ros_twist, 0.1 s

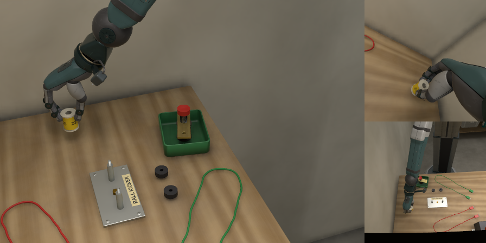R 737 -179 937, 0 0 -100, 96 -28 0, 22, tips 15 26 125, 23 63 125, 6 64 125. Base. Camera 595 694 1567, -10 -79 -61, -99 12 -1

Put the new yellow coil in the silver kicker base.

twist: {linear: {x: -0.087, y: 0.167, z: 0.067}, angular: {x: 0.00, y: -0.02, z: 0.20}}
gripper: {position: 0.007}
thumb: {thumb_x: 0.005, thumb_y: 0.011, thumb_z: 0.000}
index: {index_x: -0.002, index_y: -0.014, index_z: -0.002}
middle: {middle_x: 0.000, middle_y: 0.000, middle_z: 0.000}
cmd_vel: {linear: {x: 0.000, y: 0.000}, angular: {z: 0.00}}
